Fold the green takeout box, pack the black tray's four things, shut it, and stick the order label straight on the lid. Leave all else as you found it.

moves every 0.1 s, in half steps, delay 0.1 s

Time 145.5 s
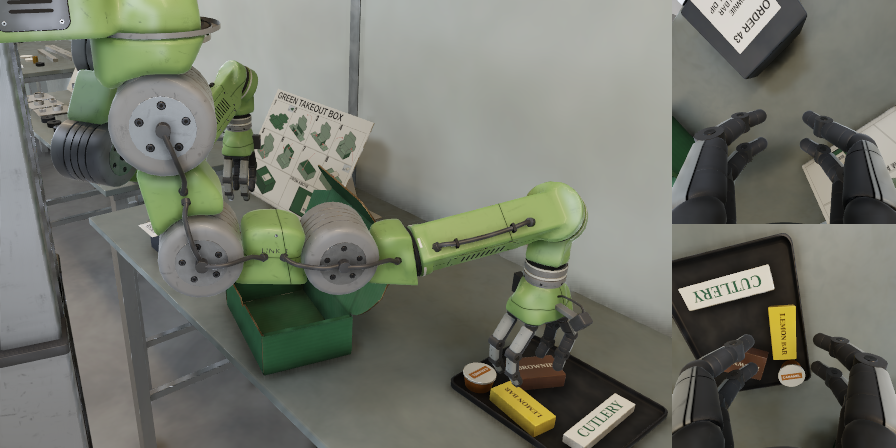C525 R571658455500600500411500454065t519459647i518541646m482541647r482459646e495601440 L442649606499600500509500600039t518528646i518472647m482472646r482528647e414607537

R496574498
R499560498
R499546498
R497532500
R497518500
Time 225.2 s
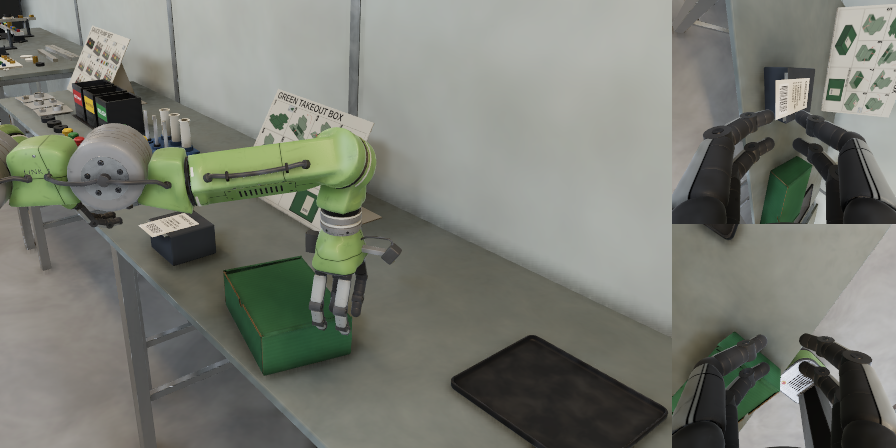C525 R496643465500600500466500406035t518474646i518525646m482525646r482474647e422580455 L380646572559567545553426541022t519519647i518481646m482481647r482519647e270618534

hold
hold
hold
hold
hold
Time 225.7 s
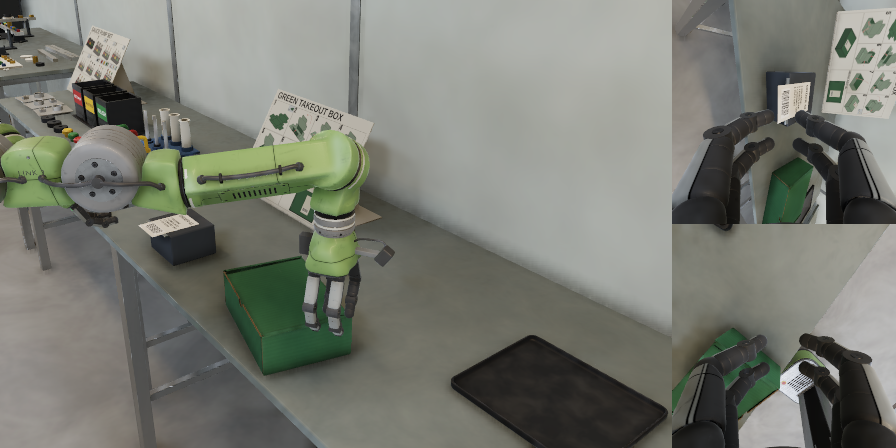C525 R495644465499600500466500406035t518474646i518525646m482525646r482474647e418580457 L379646572559567546553426541022t519519647i518481646m482481647r482519647e266618536

hold
hold
hold
hold
hold
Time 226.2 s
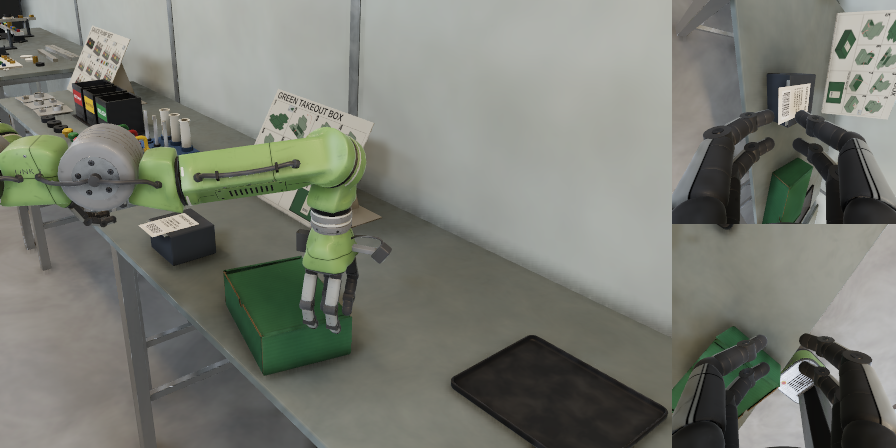C525 R494643465500600500466500406035t518474646i518525646m482525646r482474647e418580457 L378646572559567546553426541022t519519647i518481646m482481647r482519647e265618536

L506522505506500491500
L514544512514500482500
L517554517517500478500
L519554516517500478500
L516550513515500480500
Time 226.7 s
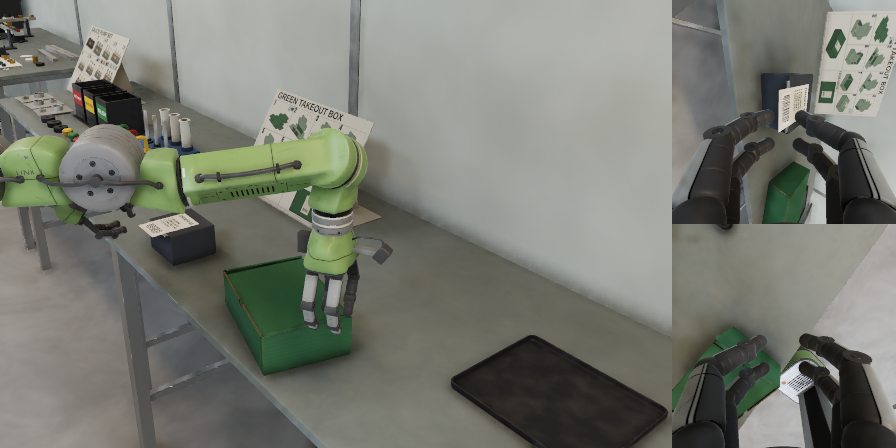C525 R494643465500600500466500406035t518474646i518525646m482525646r482474647e418580457 L381655575566555551544417534022t519519647i518481646m482481647r482519647e263620537

L514542510513502484500
L510530507509500489500
L505518504506500491500
L501508502
hold
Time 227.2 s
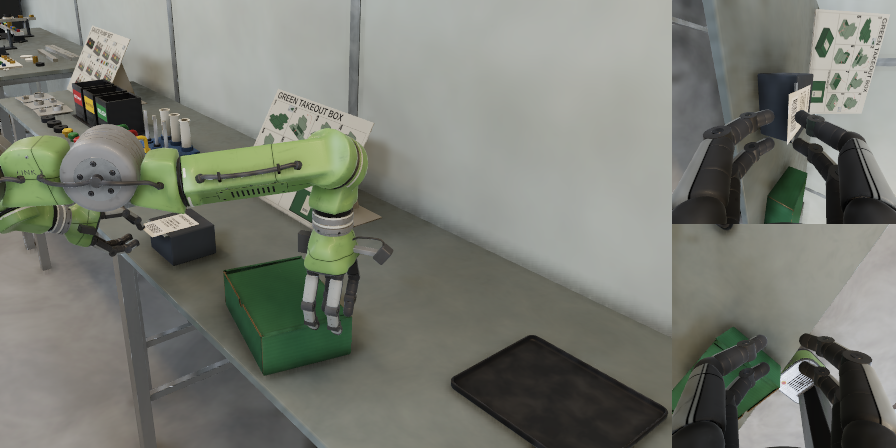C525 R494643465500600500466500406035t518474646i518525646m482525646r482474647e418580457 L385663577572542555534409526022t519519647i518481646m482481647r482519647e264622537

hold
hold
L511502509
L522506517
L523504518
L519502516
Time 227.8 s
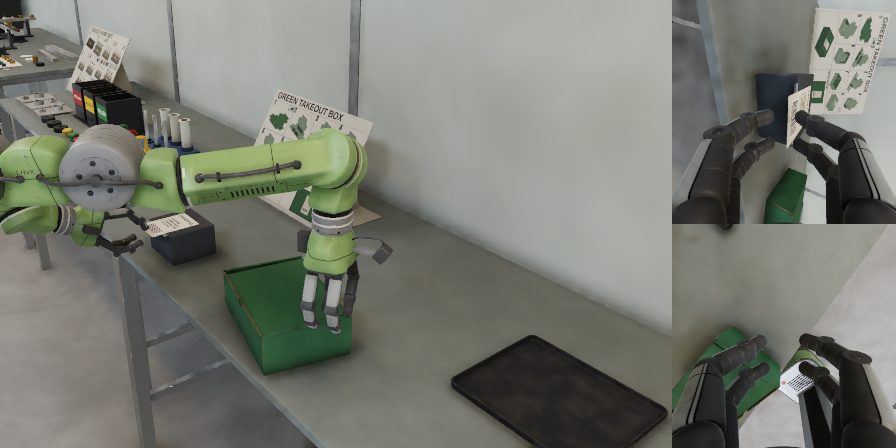C525 R494643465500600500466500406035t518474646i518525646m482525646r482474647e418580457 L388664579572542555533409526022t519519647i518481646m482481647r482519647e267624536

L518500514
L514498512
L507498507
hold
hold
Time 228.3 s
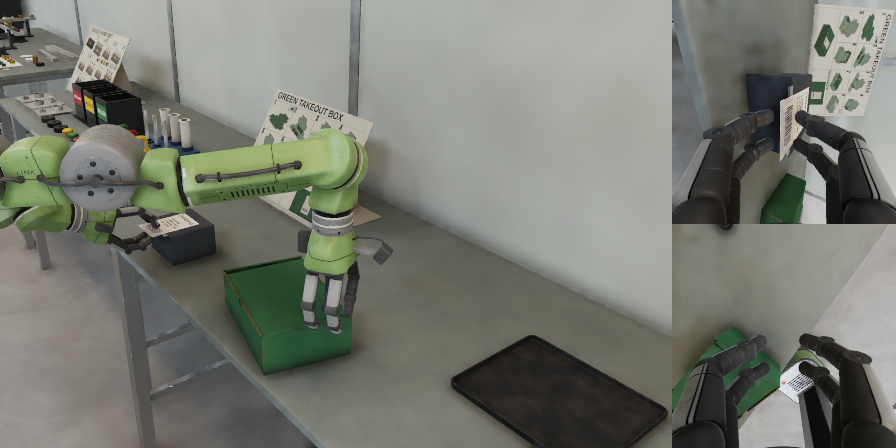C525 R494643465500600500466500406035t518474646i518525646m482525646r482474647e418580457 L392664583572542556533409526022t519519647i518481646m482481647r482519647e272626534

hold
Lt500494500i500504500m500505500r500495500
hold
Lt500494500i500505500m500505500r500495500
Lt500494500i500505500m500505500r500494500
Lt500495500i500505500m500505500r500495500
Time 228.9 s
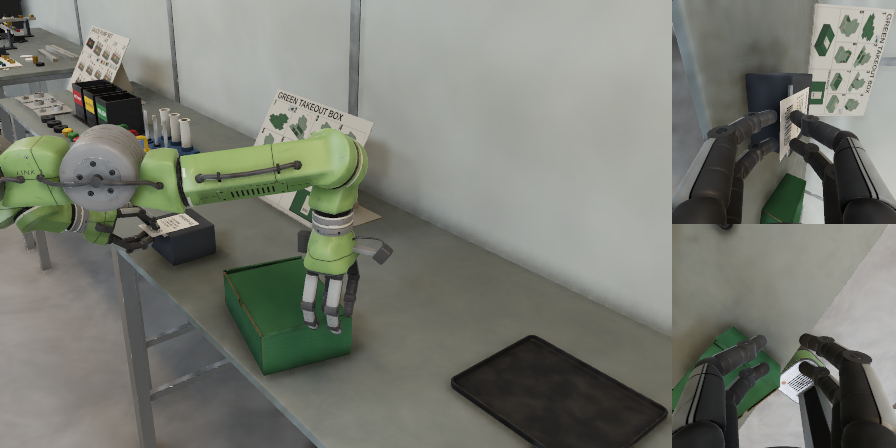C525 R494643465500600500466500406035t518474646i518525646m482525646r482474647e418580457 L392664583572542555534409526011t519513647i518485646m482486647r482514647e272626534

Lt500494500i500505500m500505500r500494500
L498498501t500494500i500505500m500505500r500494500
Lt500499500i500505500m500505500r500494500
Li500505500m500505500
Lt500495498i500504498m500504498r500495498
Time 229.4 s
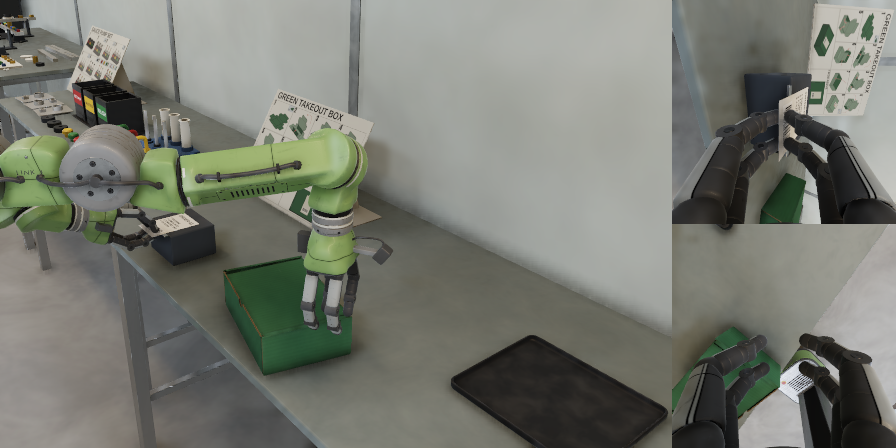C525 R494643465500600500466500406035t518474646i518525646m482525646r482474647e418580457 L392664583572542556534409526000t519508648i518491647m482492647r482507648e272626534

Lt500489496i500510495m500510495r500488494
Lt500484492i500516491m500517490r500481489
Lt500485492i500519490m500520489r500479488
L497496500r500481490
L496484498m500519490
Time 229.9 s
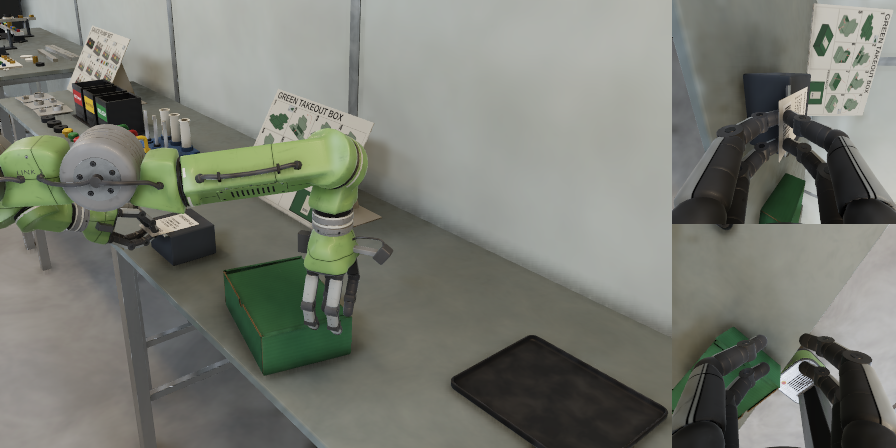C525 R494643465500600500466500406035t518474646i518525646m482525646r482474647e418580457 L392663583572542556533409526000t519505646i518493646m482493646r482505646e272626534

L497472500
L497464500
L498452501
L502440503
L510432497500502500500i500517492m500517492r500481490e512504504
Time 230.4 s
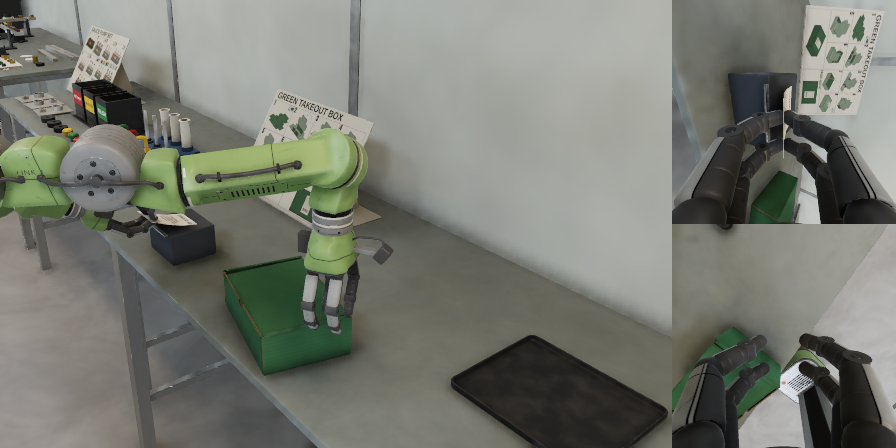C525 R494643465500600500466500406035t518474646i518525646m482525646r482474647e418580457 L393654583572542555534409526000t519505646i518494645m482494645r482505646e272625533

L521428485e520508515
L536442465498504501500e535512529
L556468444498506501500e554516538
L568488430500506503500e570520536
L574496425500506503500e581520524
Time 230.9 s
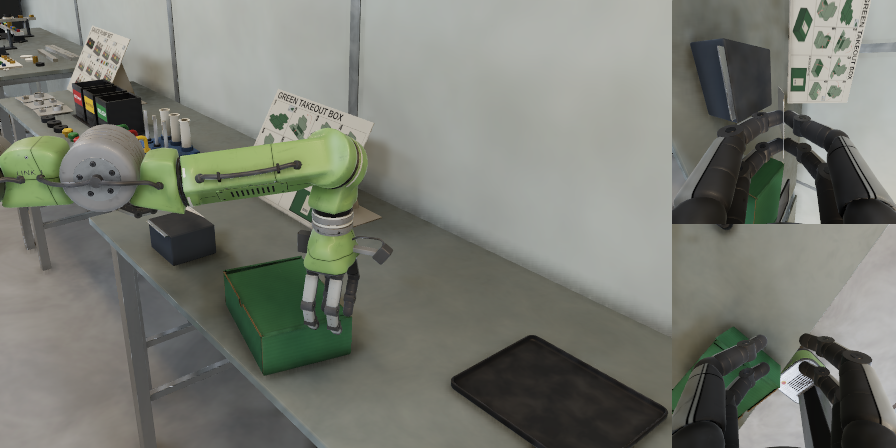C525 R494643465500600500466500406035t518474646i518525646m482525646r482474647e418580457 L402641574573543553535410525000t519505646i518494645m482494646r482505646e279627539

L573496424497508502500e584516512
L573498424497508502500e583514500
L572498425498508504500e585510492
L572496425500508503500
L572496425498510501500
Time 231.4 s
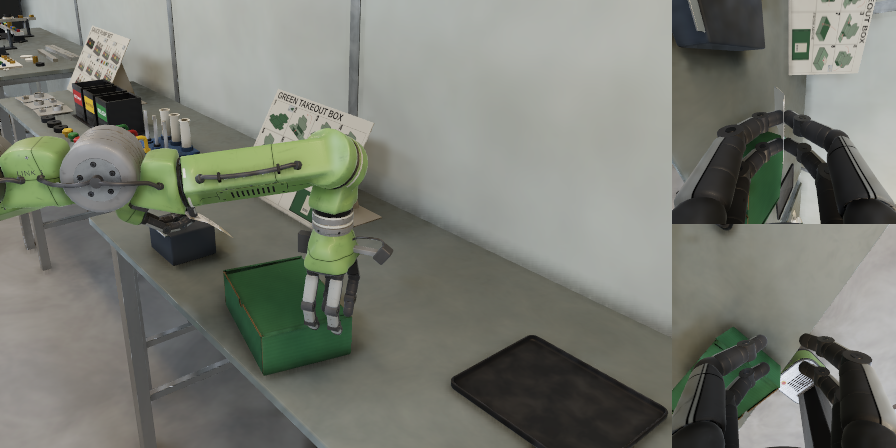C525 R495643465500600500466500406035t518474646i518525646m482525646r482474647e417580457 L423641554575546548539411524000t519505646i518494645m482494646r482505646e300631541

L572496425497510502500
L572498425497508502500
L573496426498508501500
L573498426498510501500
L572496425497510502500
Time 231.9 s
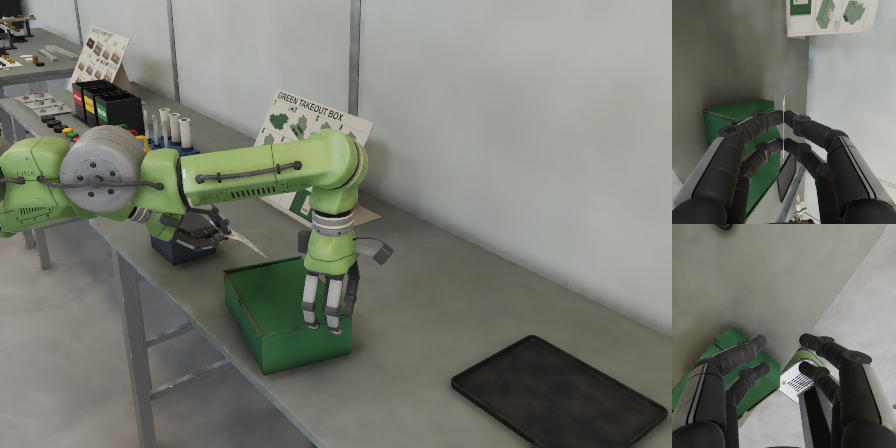C525 R495643465500600500466500406035t518474646i518525646m482525646r482474647e417580457 L443641534577548542542412522000t519505646i518494645m482494646r482505646e322630535

L572498425497508502500
L573496426498508501500
L568498430498508501500
L563496436498508501500
L549498451498508501500
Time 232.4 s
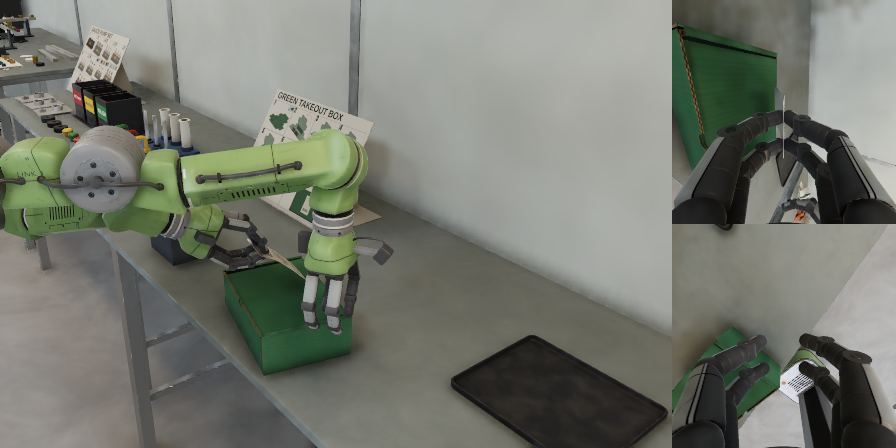C525 R495643465500600500466500406035t518474646i518525646m482525646r482474647e417580457 L462640514579550537545413520000t519505646i518494645m482494646r482505646e342623524

L528498470
L511500487
hold
hold
L497498502
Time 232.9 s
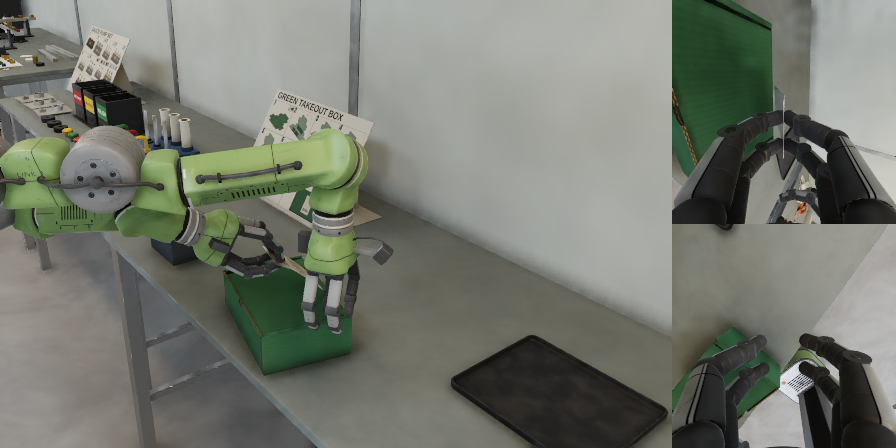C525 R495643465500600500466500406035t518474646i518525646m482525646r482474647e417580457 L468640508579550534546413519000t519505646i518494645m482494646r482505646e349618520

hold
hold
hold
L498498504
hold
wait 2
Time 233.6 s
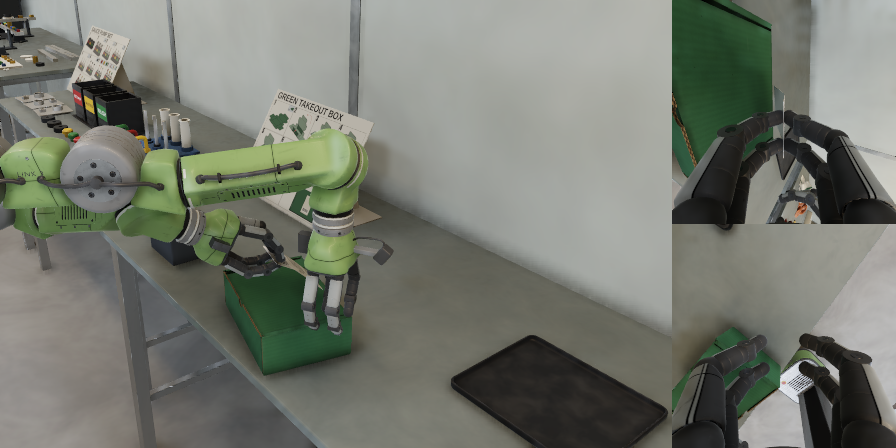C525 R495643465500600500466500406035t518474646i518525646m482525646r482474647e417580457 L469640509580550534546413519000t519505646i518494645m482494646r482505646e349618520

L496520501
L494540499498500501500
L488546496496500508500
L481538494495500513500
L481538494491502519500
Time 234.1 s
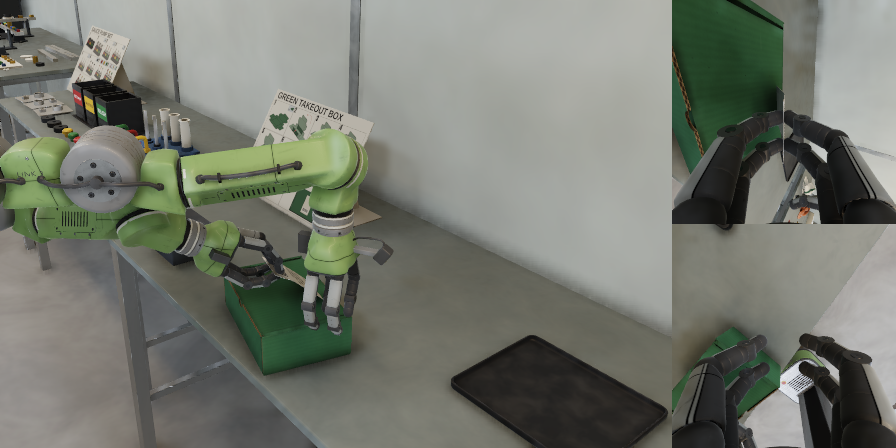C525 R495643465500600500466500406035t518474646i518525646m482525646r482474647e417580457 L468647508578552534548415521000t519505646i518494645m482494646r482505646e348619520

R495498506500498500500 L484540494489502523500
R486502532500486500500 L488536496490500524500
R480508561500474500500 L490530500492500523500
R475512576500468500500 L494518502493500515500
R475510579500466500500 Lt500487494i500517491m500516492r500480489
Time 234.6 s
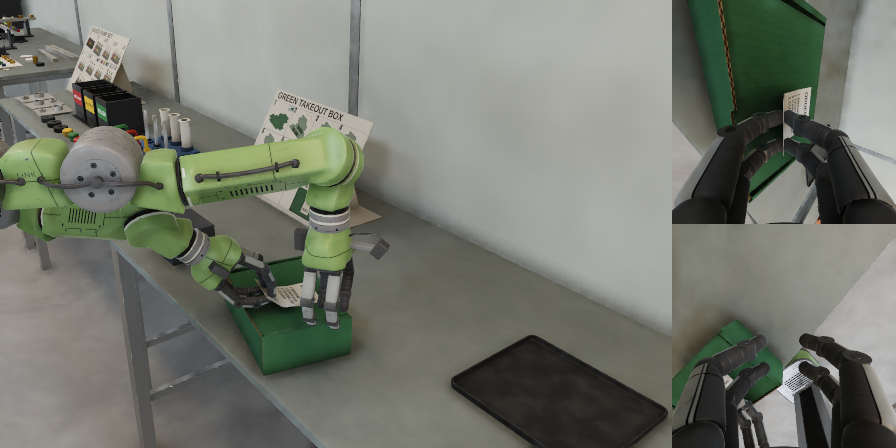C525 R493644471500600500475500403035t518474646i518525646m482525646r482474647e416581460 L464657507567569528563427526000t519505646i518494646m482494646r482505646e351618520

R475510579500466500500
R475510576500466500500
R475512576500466500500
R475510576502466499500
R475510576502466499500
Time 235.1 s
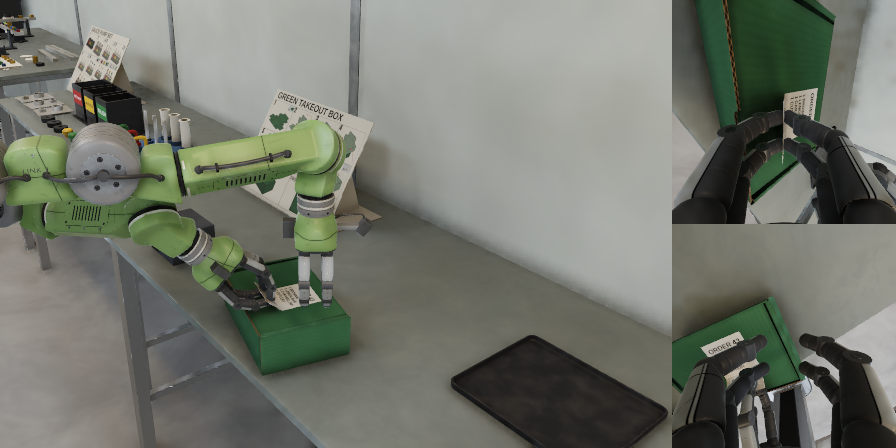C525 R487648492499600499506499400035t518474646i518525646m482525646r482474647e413583470 L464658507565571528565429527000t519505647i518494645m482494646r482505646e352617520

R475510576502466499500
R476510571500470500500e498502536 Le503496500
R481508560500474500500e499502530
R486504542500482500500e499500520
R490500527502490499500
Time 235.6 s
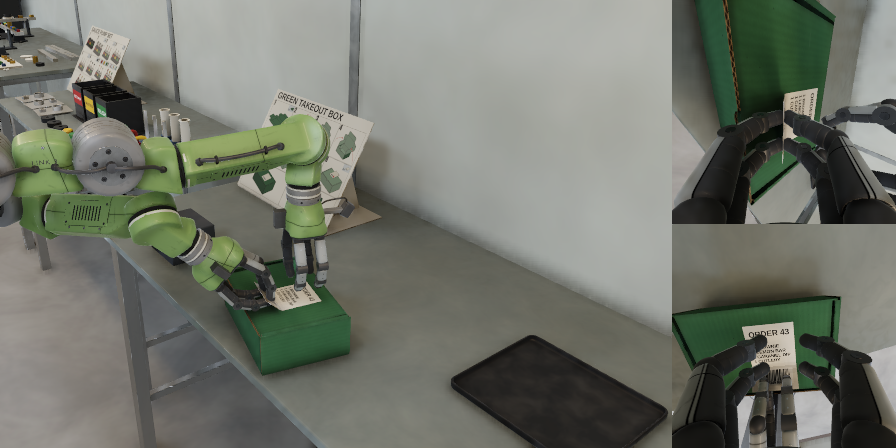C525 R482651510500600500534500406035t518474646i518525646m482525646r482474647e411584479 L464658507565571528565429527000t519505647i518494645m482494646r482505646e352617520

R492498513502496499500
R495500503500498500500
hold
R497498500
hold
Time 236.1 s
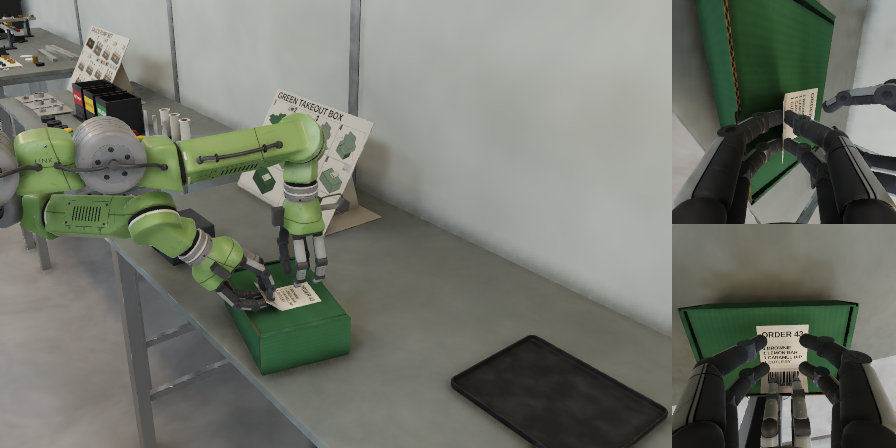C525 R481651514500600500539500408035t518474646i518525646m482525646r482474647e411584481 L464658507565571528565429527000t519505647i518494645m482494646r482505646e352617520

hold
R496496501
R494496502
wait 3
Lt500486493i500516492
Re504480502 Le503496500
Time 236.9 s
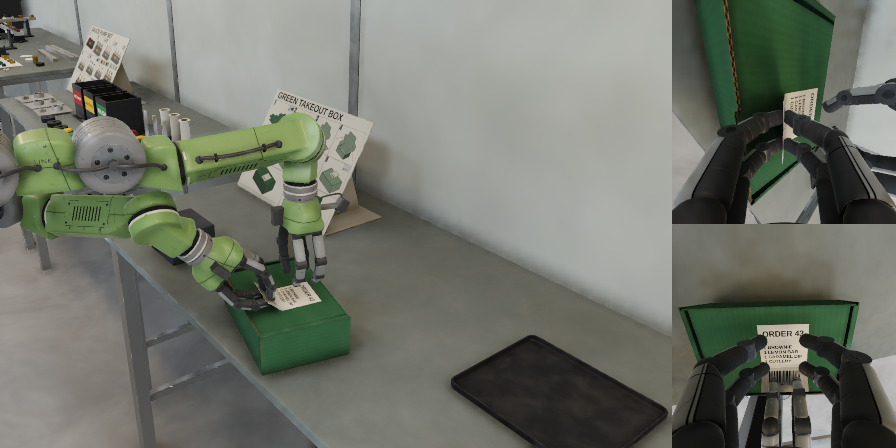C525 R481651514500600500539500408035t518474646i518525646m482525646r482474647e411584481 L464658507565571528565429527000t519505647i518494645m482494646r482505646e352617520

Re506466501 Le504496499
Re507462503 Le503500500
Re507466503 Le503504500
R496512501
R494530499
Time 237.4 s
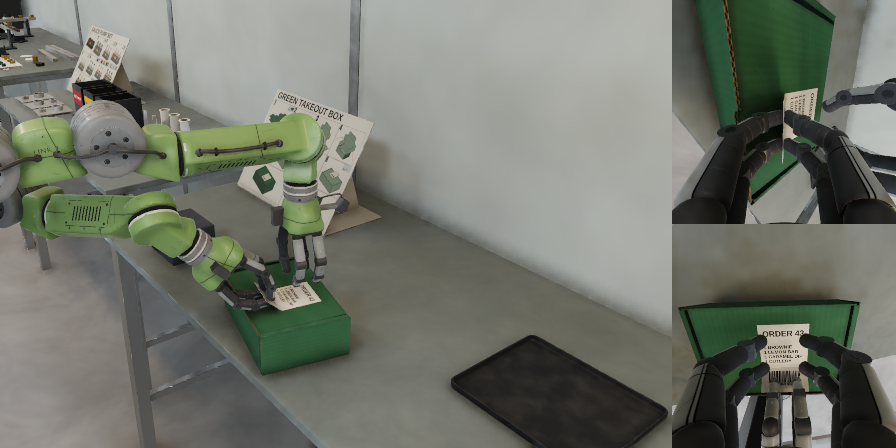C525 R481651514500600500539500408035t518474646i518525646m482525646r482474647e411577481 L464658507565571528565429527000t519505647i518494645m482494646r482505646e352617520

R492538499
R494534499e500528500 Le503496500
R496526501e503520500
R496518501e504506502
R496508501
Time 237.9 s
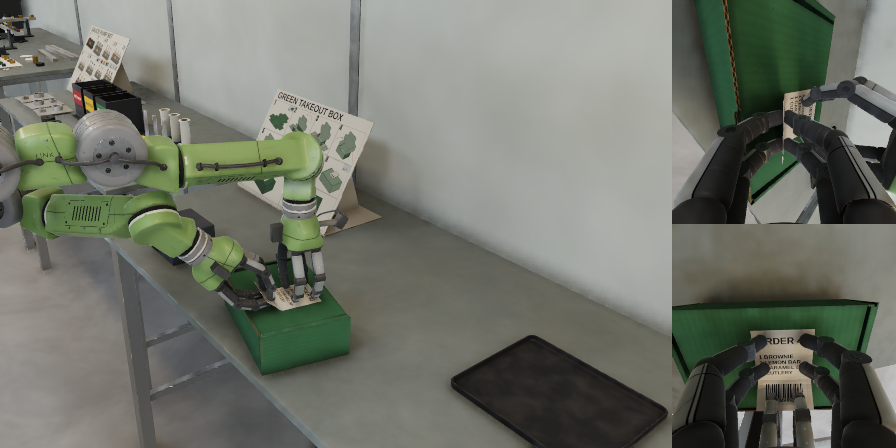C525 R480660514500600500539500408035t518474646i518525646m482525646r482474647e411582481 L464658507565571528565429527000t519505646i518494645m482494646r482505646e352617520

hold
R494508499i500501501
Rt500500501
Lt500488494i500513494m500514493r500483491
Lt500495498i500506498m500506498r500493497
Ri500501501 L498496501500500497500t500501500i500499500m500499500r500501500
L498494501502500496500t500501500r500501500
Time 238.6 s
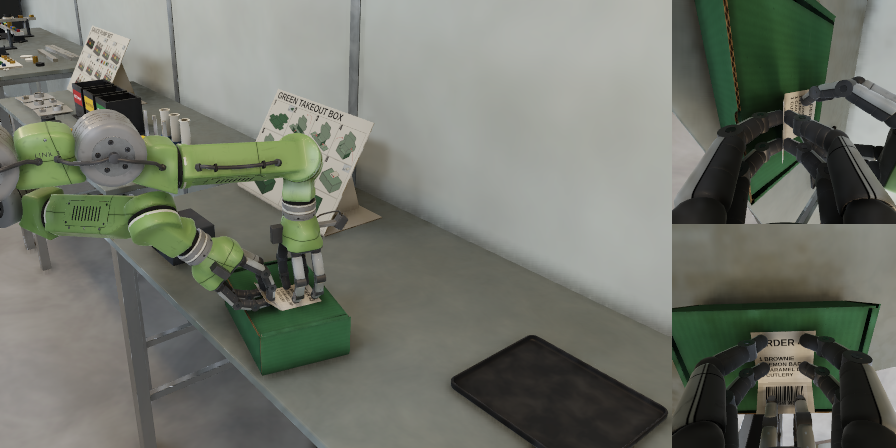C525 R480660514501600500539500408034t518475647i518525646m482525646r482474647e411581481 L464658507565571528565429527000t519505647i518494646m482494646r482506646e352617520

L498492501503500493500t500502500i500498500m500499500r500502500
Rt501499500 L498492501t500502500i500498500m500498500
L496492501502500496500t500505500i500496500m500496500r500504500
Lt500510500i500489500m500489500r500510500
L498494501t500509500i500489499m500491500
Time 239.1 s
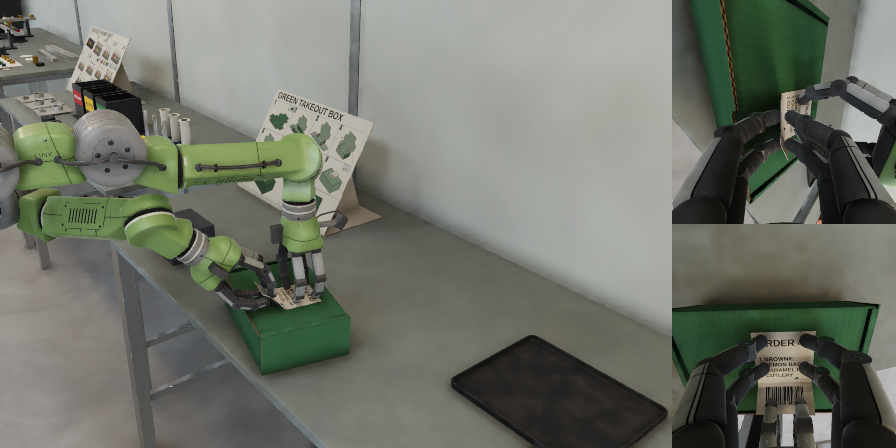C525 R480660514501600500539500408034t519475646i518525646m482525646r482474647e411581481 L464657507568567529562426526004t519509647i518488647m482490647r482509647e351618520

Ri500502502 Li500490498
Li500494498
Rt500499501 Lm500499500
Ri500503502 L494498499
hold
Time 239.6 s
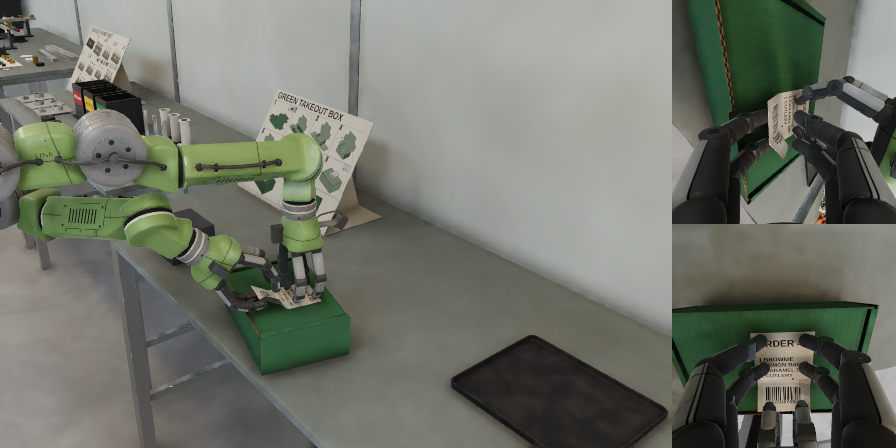C525 R481660514501600500539500408034t519474647i518525646m482525646r482474647e411581481 L464657507568567529562426526024t519518647i518477646m482481647r482518647e351618520

L477498492i500499500
L457496484
Rt499499500i500504501 L441500478i500500499
L431506478i500501500
L428518478i500501500
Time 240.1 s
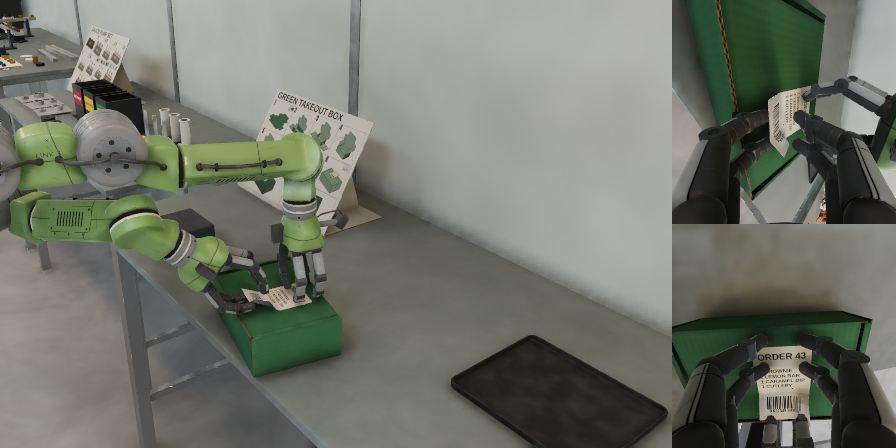C525 R481660514501600500539500408034t519474647i518524647m482525646r482474647e411581481 L458656504569567529562426525024t519518647i518477646m482482647r482518647e346621521

L436528482i500504501
Ri500504501 L458548488
Ri500504501 L483560497m500500501
Rt500499500 L506552505i500502500
L521538512m500501500
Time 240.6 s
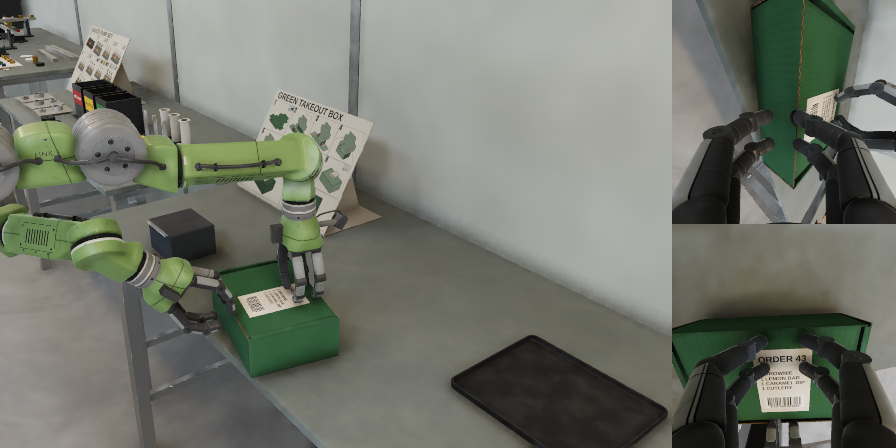C525 R480660514501600500539500408035t518474647i518526647m482525646r482474646e412581481 L445665500569566529561425526021t519518647i518481647m482481647r482520647e336626522

R485510493t501500500 L520534515r500494499
R477510489e472534488 L516534513499500506500t500501500m500502499r500497499
R468510486t500501500e460550482 Lt500497499i500506498m500507498r500492498
R465510485i500500501e463550482 Lt500495499i500509497m500510497r500488497
R466508487e466540483 L504530509r500488497
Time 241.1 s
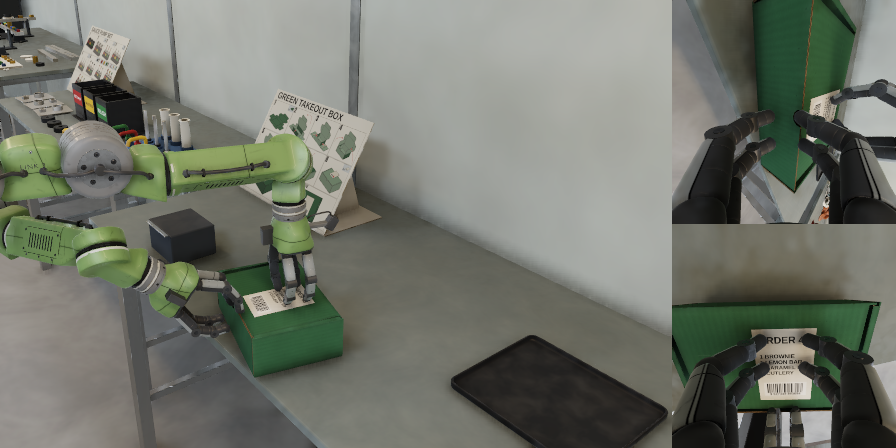C525 R476660512502600500539499408038t519474647i518528647m482525646r482474647e407587479 L448666501571564530559423526020t519519645i518483646m482484646r482525647e338626522

R468508486
R468508486i500500501 Lm500501499
R468508486i500499500
R477498492 L497532507
R490488497 L493532505
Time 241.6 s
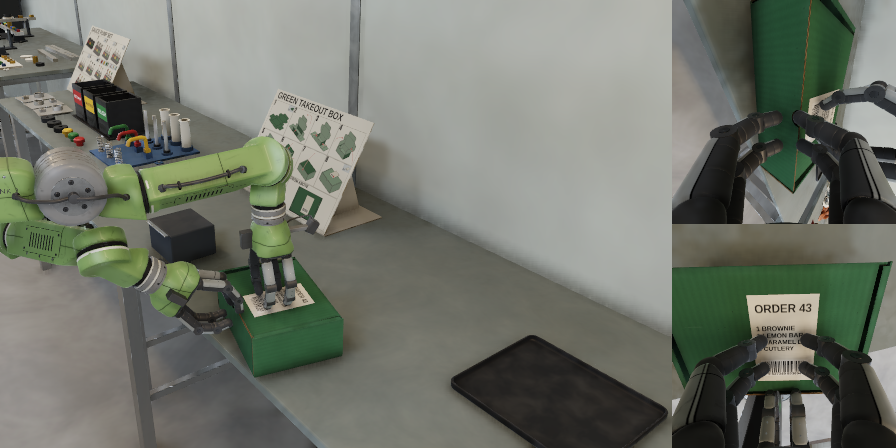C525 R467660508501600500539500408036t518475647i518526647m482525646r482474647e398595475 L448666501571564530559423526011t519517645i518490644m482492643r482523646e338625522

R501486502 L493532505
R503494500
hold
L496530505
hold
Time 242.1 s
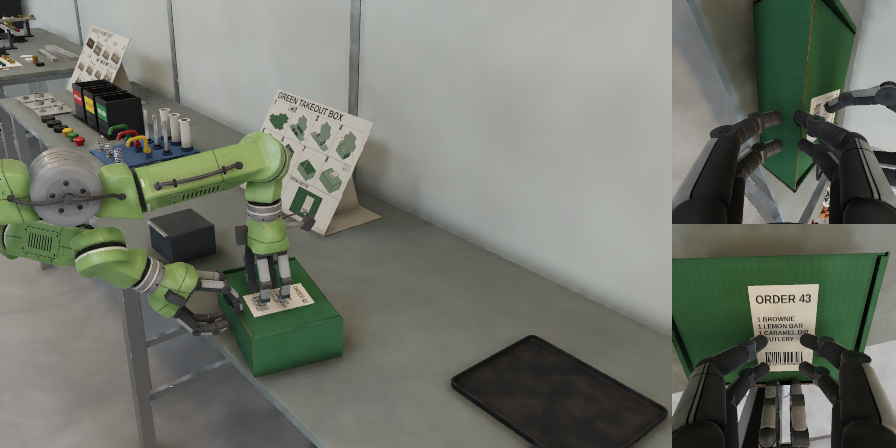C525 R466658508500600500539500408035t518475647i518526647m482525646r482474647e397595474 L447666501571564530559423526013t519519646i518490644m482491643r482525646e337626522

hold
R503502500
R506504501
R506504501
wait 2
R506466498t500498500i500501499m500502500r500499500 L466524511r500490498
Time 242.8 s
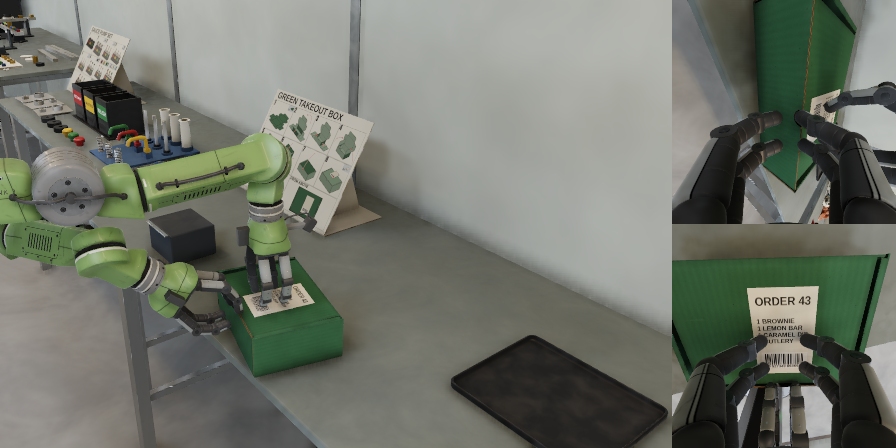C525 R466658508500600500539500408035t518475647i518526647m482525646r482474647e397594475 L447666501571564530559423526013t519519646i518490644m482491643r482525646e337626522

R513430498t500493500i500507499m500507500r500493500 L439518521t500498499r500496499
R532414497t500488500i500512500m500512500r500488500 L433504547t500500499r500498500
R543424494m500511500 L441492569t501501499i500499500m500499500r500498499
R550434494 L454482574t500502500i500497500m500497500r500498499
R547448494e545458505 L463476563t500503500i500496500r500500499
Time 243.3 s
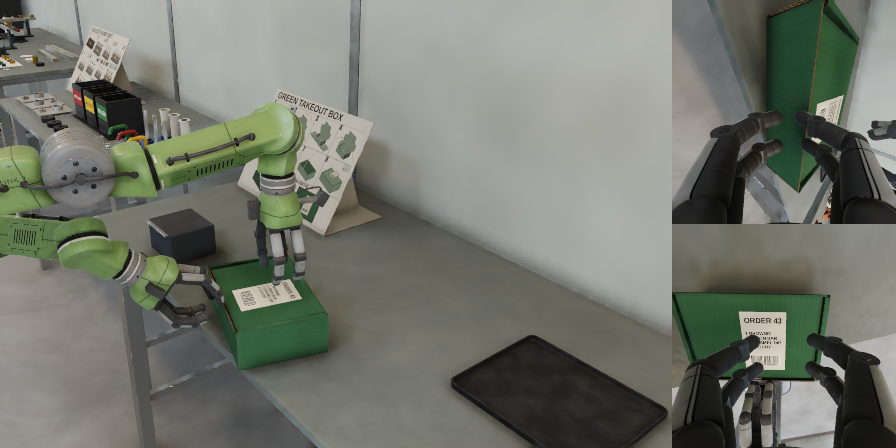C525 R473644507500600500539500408055t518464647i518535647m482535646r482465647e402585475 L436666508569566529561425526013t519520645i518490644m482491643r482528647e326630529

R535462495e534474503 L474482543t500508501i500485502m500484502r500507501
R518478494e520484501 L486490525t500509501i500483503m500482503r500508501
R508490497e510490500 L493494510i500485502m500484502r500505500
Re504498499 Lm500491501r500501500
Lr500497500
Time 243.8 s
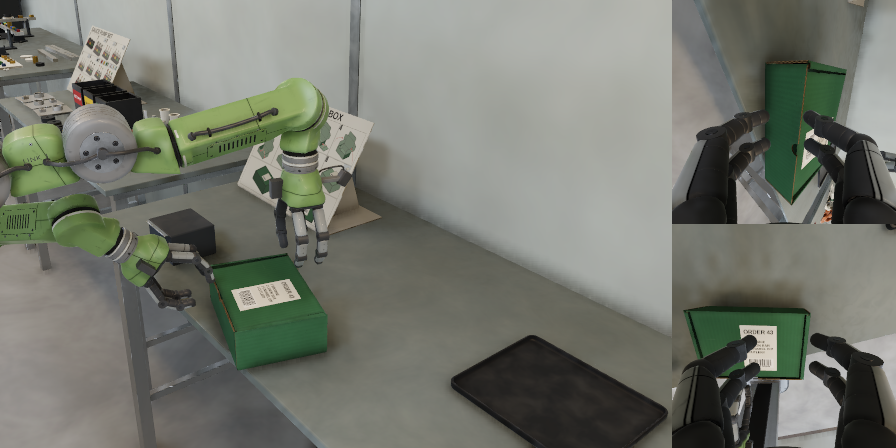C525 R481635506500600500539500408059t518462647i518538647m482538646r482463647e410578476 L430662519569567529562426526039t519529647i518474646m482474646r482533647e319631534

Li500498500
R496498501
hold
L503506483m500499500
L508520455
L511530433
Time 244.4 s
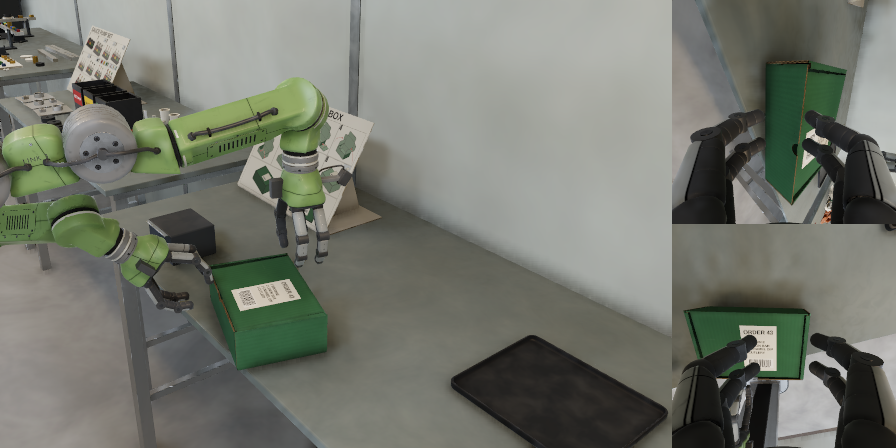C525 R481635506500600500539500408059t518462647i518538647m482538646r482463647e410578476 L431663518568567529562426526044t519530647i518470646m482470646r482530647e319631534

L513534425
L518532431
L524530441
L528520460
L531512481
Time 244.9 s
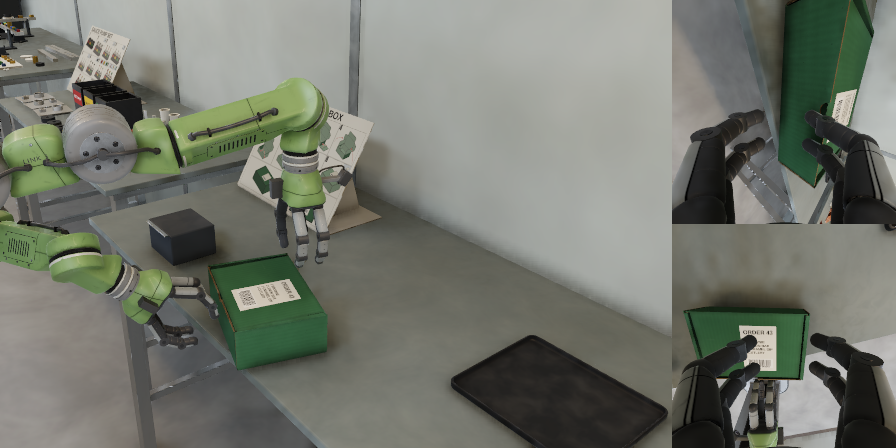C525 R481635506500600500539500408059t518462647i518538647m482538646r482463647e410578476 L436671500568567530561425526044t519530647i518470646m482470646r482530647e329630525

L528506498
L526500506
L525498512
L526498513t499501500
L521498509
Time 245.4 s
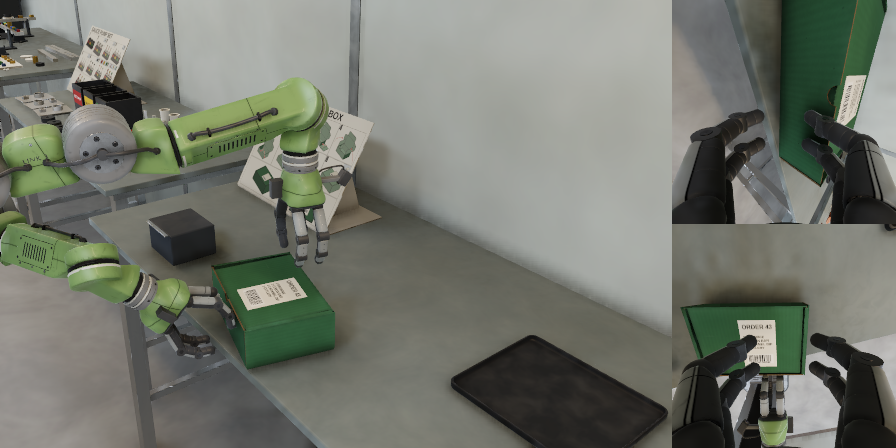C525 R481635506500600500539500408059t518462647i518538647m482538646r482463647e410578476 L444673499568567529562426526044t519530646i518470646m482470646r482530647e335627522

hold
hold
hold
L477496495
L454492491t500502500
